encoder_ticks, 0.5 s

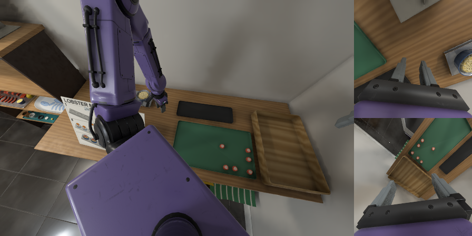R joints 152 30 50 92 -4 -111 79, 467 -160 1278, 0 0 -100, 0 100 0, 94. L joints 153 23 -33 134 -12 -13 -22, 292 423 923, -1 1 -100, 2 100 1, 36. Torso joints 818. Base. Head 49 60. Camera 94 50 1517, 33 37 -87, 75 -66 0
3778,2394,2622,3091,2002,780,2946,94,3784,2308,1678,3571,1914,1896,1800,36,818,0,0,2048,2602,2732

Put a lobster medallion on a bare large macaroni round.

3778,2395,2622,3091,2002,781,2946,94,3714,2128,1961,3600,1977,1922,1901,36,818,0,0,2048,2600,2732
